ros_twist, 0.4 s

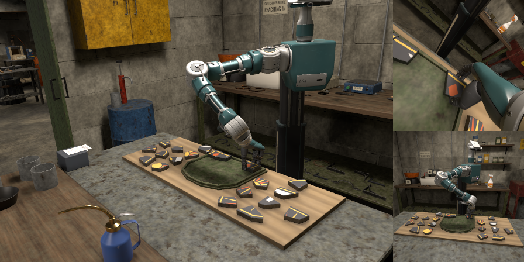R 299 -298 51, 0 0 -100, -64 76 0, 52, tips 16 13 124, 24 80 125, 7 79 125, -10 43 56, -22 42 51. Base. Camera 1536 -539 636, -95 2 -32, 4 100 -6

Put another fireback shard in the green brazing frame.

twist: {linear: {x: 0.000, y: 0.000, z: 0.000}, angular: {x: 0.00, y: 0.00, z: 0.00}}
gripper: {position: 0.056}
thumb: {thumb_x: -0.007, thumb_y: -0.081, thumb_z: 0.015}
index: {index_x: 0.004, index_y: 0.045, index_z: 0.006}
middle: {middle_x: 0.002, middle_y: 0.042, middle_z: 0.008}
ring: {ring_x: 0.000, ring_y: 0.000, ring_z: 0.000}
little: {little_x: 0.000, little_y: 0.000, little_z: 0.000}
cmd_vel: {linear: {x: 0.000, y: 0.000}, angular: {z: 0.000}}
